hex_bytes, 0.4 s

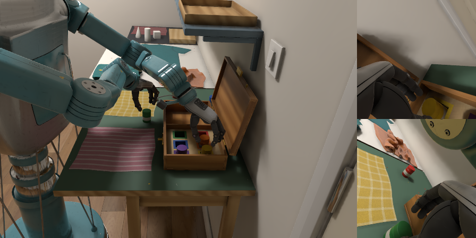R -103 507 980, 12 98 13, 66 -18 73, 45, tips 15 17 124, 21 77 125, 4 77 125. L 112 502 741, 14 99 -4, -89 14 43, 38, tips 15 -20 125, 21 -72 125, 4 -74 125. Base. Camera 583, 2 50 87, 100 -5 0

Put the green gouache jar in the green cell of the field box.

7FA7C69318008008008C77FC81E8008017E68007FF7E0801479A9775A81680976886A8008448008007BC8007F37B4800800800800
